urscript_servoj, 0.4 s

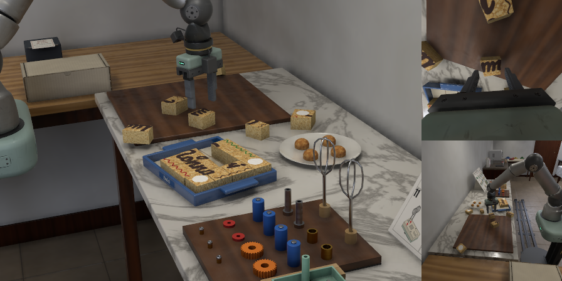R joints -30 40 -44 105 36 50 31, 548 -27 881, 1 0 -100, 89 45 1, 58. Torso joints 488. Base. Camera 112 -1574 1441, 26 89 -38, 95 -30 -5
servoj([-0.5181, 0.6947, -0.7681, 1.8327, 0.6322, 0.8655, 0.5467])
rq_move(119)
set_torso([0.488])
set_base([0.000, 0.000, 0.0000])

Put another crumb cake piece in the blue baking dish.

servoj([-0.4892, 0.7402, -0.7355, 1.8248, 0.6552, 0.8422, 0.5308])
